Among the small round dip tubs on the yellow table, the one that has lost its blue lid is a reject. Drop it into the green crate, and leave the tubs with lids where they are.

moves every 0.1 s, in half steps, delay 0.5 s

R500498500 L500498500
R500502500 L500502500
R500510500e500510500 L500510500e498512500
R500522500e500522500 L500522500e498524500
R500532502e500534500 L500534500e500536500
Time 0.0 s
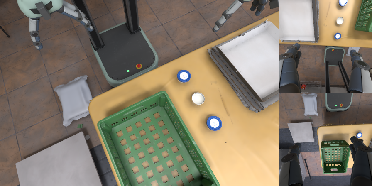C569 R442601331500600500590500545126t500425646i512574647m488574647e436551353 L571620356500600500411500455126t500575645i512426647m488426647e558564376

R500542502e500544502 L500544500e500544500
R500554500e500554500 L500554500e500554500
R500556500e500556500 L500554500e500556500
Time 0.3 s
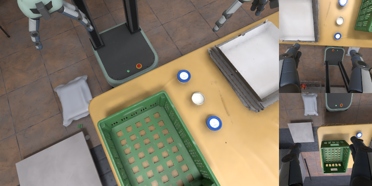C569 R442602331500600500590500545126t500425646i512574647m488574647e436551353 L571620356500600500411500455126t500575645i512426647m488426647e558564376

R500554500e500554500 L500552500e500554500
R500546500e500548500 L500546500e500548500
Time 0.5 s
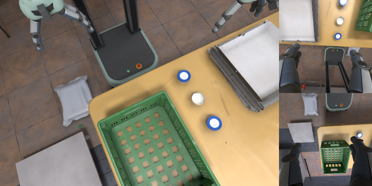C569 R442604331500600500590500545126t500425646i512574647m488574647e436554353 L571623356500600500411500455126t500575645i512426647m488426647e558568376

R500548500e500550500 L500548502e500550500
R500546500e500548500 L500546502e500548500
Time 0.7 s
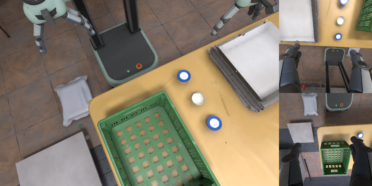C569 R442609331500600500590500545126t500425646i512574647m488574647e436559353 L571627356500600500411500455126t500575645i512426647m488426647e558573376

R500544500e500546500 L500544500e500546500
R500544500e500546500 L500546500e500548500
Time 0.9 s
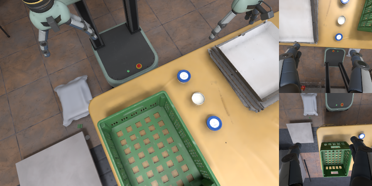C569 R442614331500600500590500545126t500425646i512574647m488574647e436564353 L571633356500600500411500455126t500575645i512426647m488426647e558578376

R500552500e500552500 L498552500e498554500
R500550500e500552500 L498550500e498550500
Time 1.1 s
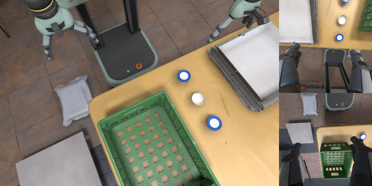C569 R442618331500600500590500545126t500425646i512574647m488574647e436567353 L571636356500600500411500455126t500575645i512426647m488426647e558580376

R500550500e500550500 L500548500e500550500
R500544500e500546500 L500544500e500546500
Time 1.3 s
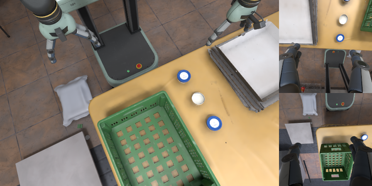C569 R442623331500600500590500545126t500425646i512574647m488574647e436573353 L571642356500600500411500455126t500575645i512426647m488426647e558587376

R500546502e500548500 L500546500e500548500
R500544502e500546500 L500544500e500546500
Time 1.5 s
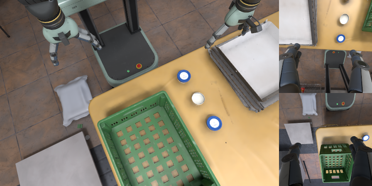C569 R442627331500600500590500545126t500425646i512574647m488574647e436578353 L571646356500600500411500455126t500575645i512426647m488426647e558591376

R500540500e500542500 L500540500e500542500
R500544500e500546500 L500544500e500546500
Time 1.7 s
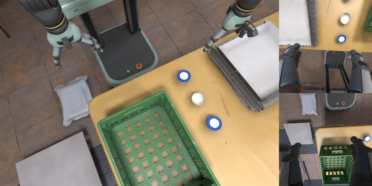C569 R442632331500600500590500545126t500425646i512574647m488574647e436582353 L571651356500600500411500455126t500575645i512426647m488426647e558596376

R500548500e500550500 L500548502e500550500
R500546500e500548500 L500546500e500548500
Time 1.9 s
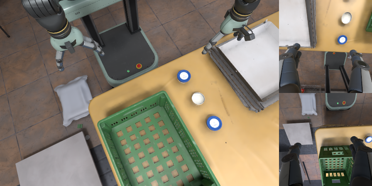C569 R442637331500600500590500545126t500425646i512574647m488574647e436587353 L571655356500600500411500455126t500575645i512426647m488426647e558600376

R500542500e500544500 L500542500e500544500
R500536500e500540500 L500536500e500538500
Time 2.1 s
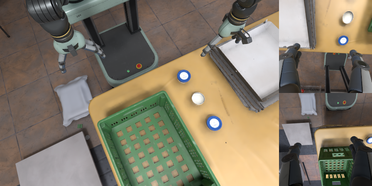C569 R442640331500600500590500545126t500425646i512574647m488574647e436589353 L571658356500600500411500455126t500575645i512426647m488426647e558602376

R500526500 L500526500
hold
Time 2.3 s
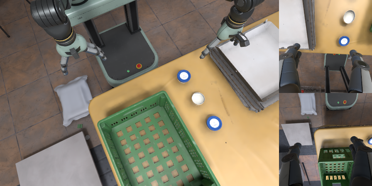C569 R442645331500600500590500545126t500425646i512574647m488574647e436595353 L571664356500600500411500455126t500575645i512426647m488426647e558609376

L500504500
hold
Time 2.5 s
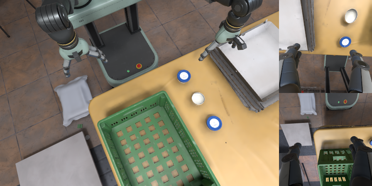C569 R442649331500600500590500545126t500425646i512574647m488574647e436600353 L571668356500600500411500455126t500575645i512426647m488426647e558613376

hold
hold
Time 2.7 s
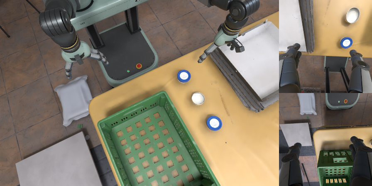C569 R442653331500600500590500545126t500425646i512574647m488574647e436603353 L571671356500600500411500455126t500575645i512426647m488426647e558616376

R518500500498500498500t500503500i500497500m500497500 L508498508
R540498500494500498500t500512500i500488500m500488500 L520498514
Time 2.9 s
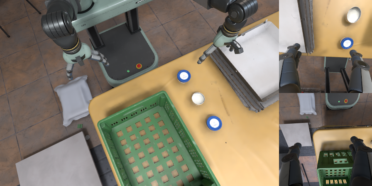C569 R442653331500600500590500545126t500425646i512574647m488574647e436603353 L571672356500600500411500455126t500575645i512426647m488426647e558616376

R568496498492502498500 L532498522
R588492496490502496500t500510499i500490499m500490499 L538500526
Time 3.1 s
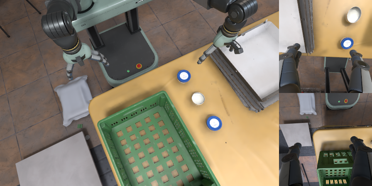C569 R442654331500600500590500545126t500425646i512574647m488574647e436603353 L571672356500600500411500455126t500575645i512426647m488426647e558617376

R608492494490502496500t500507499i500490499m500490499 L540500528
R620492494488502494500t500506500i500489500m500489500 L540500528
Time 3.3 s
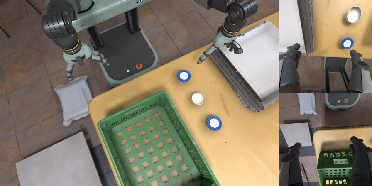C569 R442654331500600500590500545126t500425646i512574647m488574647e436603353 L571672356500600500411500455126t500575645i512426647m488426647e558617376

R628492494486502494500t500506500i500495500m500495500 L536498524
R630492494486502492500t500506500i500495500m500495500 L530498520
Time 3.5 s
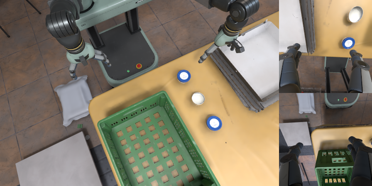C569 R449654331501600497590501544111t500435646i512563647m488563647e441603354 L574672358500600500411500455126t500575645i512426647m488426647e560617378

R628494494486502492500t500505500i500499500m500499500 L518498512
R628496494486502492500t500506501i500490500m500490500
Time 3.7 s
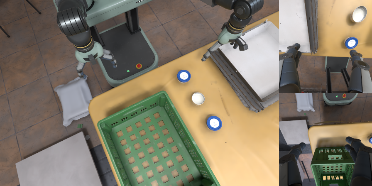C569 R458653330502600494590501544101t500440645i512558647m488558647e448602355 L578672360500600500411500455126t500575645i512426647m488426647e563617380

R628500494486502492500t500501500i500498500m500498500
R628502494484502492500t500501500i500498500m500498500
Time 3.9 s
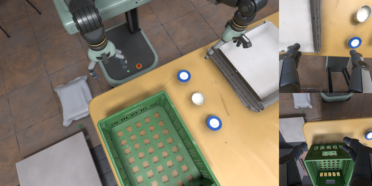C569 R470652329503599490590501543093t500443646i512553647m488553647e457602356 L581672363500600500411500455126t500575645i512426647m488426647e566617382

R628504494484502492500t500501499i500502500m500502500
R628508496484502492500
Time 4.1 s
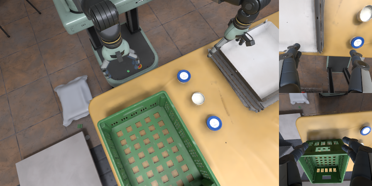C569 R481652328505599486591501542088t500446645i512551646m488551646e466601357 L584672364500600500411500455126t500575645i512426647m488426647e568617383

R626516496484504492500t500501500
R626522494484504492500i500501500m500501500
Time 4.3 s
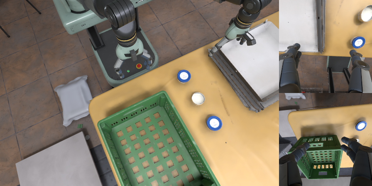C569 R493652328507598481591501541081t500449646i512547647m488547647e475601358 L584672364500600500411500455126t500575645i512426647m488426647e568617383

R622534494486502492500
R618544494486502492500
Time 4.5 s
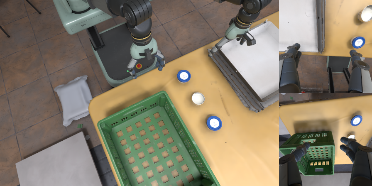C569 R505652327509597476591501541082t500449646i512548647m488548647e484602359 L584672364500600500411500455126t500575645i512426647m488426647e568617383

R608562496486502492500
R598576496486502492500
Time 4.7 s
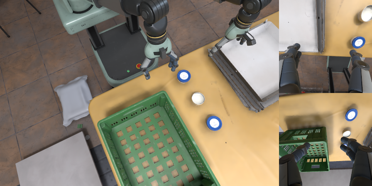C569 R514653327510596473592501540081t500450645i512548647m488548647e489603360 L584672364500600500411500455126t500575645i512426647m488426647e568617383

R580594498488500494500
R562604498488500494500
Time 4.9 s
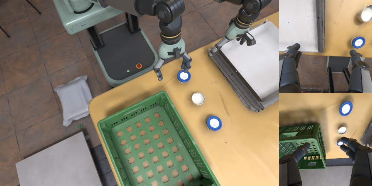C569 R529656326512594467592501539082t500450646i512548647m488548647e503606362 L584672364500600500411500455126t500575645i512426647m488426647e568617383

R540602500490500494500
R522590500492502494500
